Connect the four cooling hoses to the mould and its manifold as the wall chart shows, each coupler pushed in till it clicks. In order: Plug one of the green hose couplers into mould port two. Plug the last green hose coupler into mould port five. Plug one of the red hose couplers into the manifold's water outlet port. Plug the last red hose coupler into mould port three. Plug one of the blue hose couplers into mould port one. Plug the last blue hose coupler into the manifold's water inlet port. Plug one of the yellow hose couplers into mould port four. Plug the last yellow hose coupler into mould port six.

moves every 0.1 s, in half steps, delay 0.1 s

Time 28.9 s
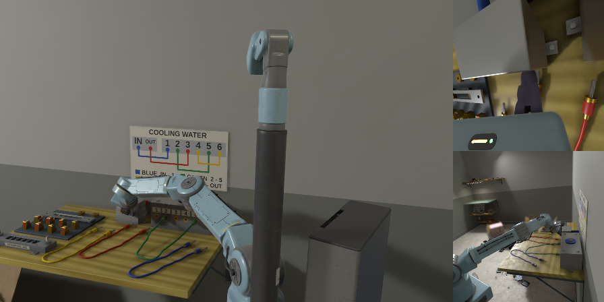C511 R404648627494576565594526479000e476599552

hold
R501502503500500500500
hold
hold
hold
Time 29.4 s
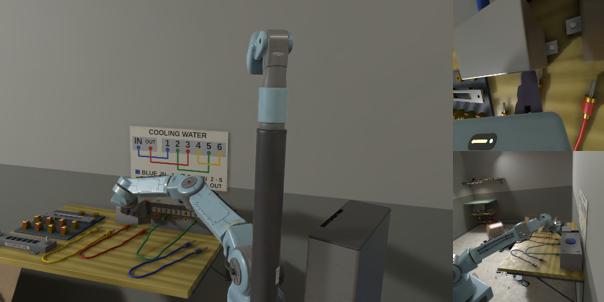C511 R404648627494576565594526479000e477598553

hold
R500504493501502496526
R497504479499506490500
R489504452494512480500
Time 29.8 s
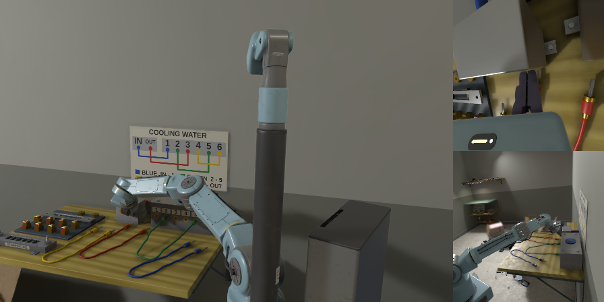C511 R404649626496576565595524478005e476598552

R486504434494518470500
R485506432494518470500
R490504446497514476500
R495502468497508486500
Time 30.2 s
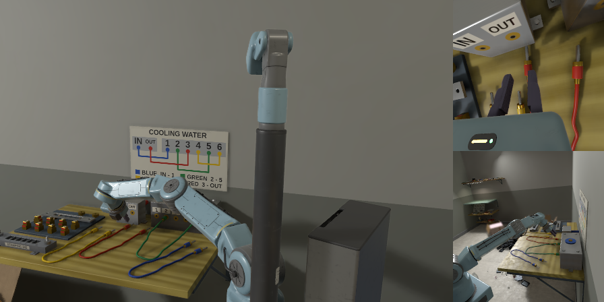C511 R401649613519577561594504466026e464598544

R497500486499504494500
hold
hold
R498500499
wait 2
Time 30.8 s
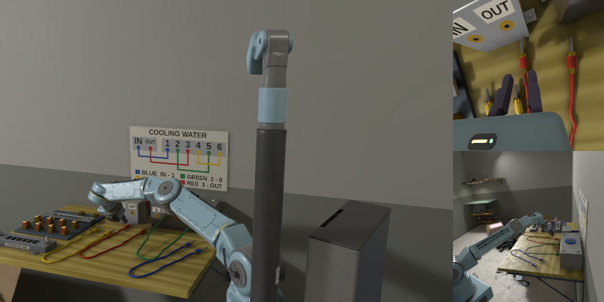C511 R401649610524576560593500463026e460598541

hold
R506508513
R511518527500498500500
R514530533
R512536529
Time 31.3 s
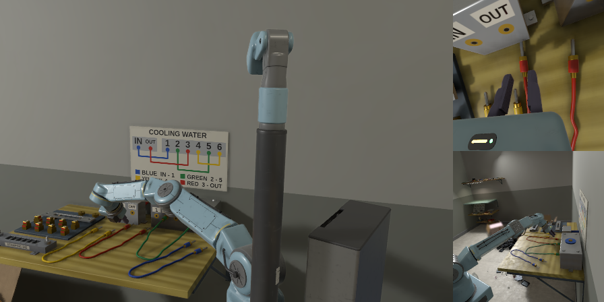C511 R402651613523576560593500464026e460600542

R507534519
R503524509
R501512503
hold
